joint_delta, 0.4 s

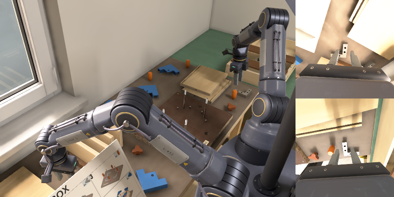R joints 40 28 -14 87 -14 57 -38, 313 -576 67, -14 1 -99, -9 -100 0, 36. L joints 8 45 -24 71 8 58 87, 555 391 66, 6 -12 -99, 91 42 0, 36. Torso joints 462. Base. Camera -63 738 908, 48 -64 -60, -80 -60 1

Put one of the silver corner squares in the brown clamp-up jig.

L506514503501504485496500 B500500500
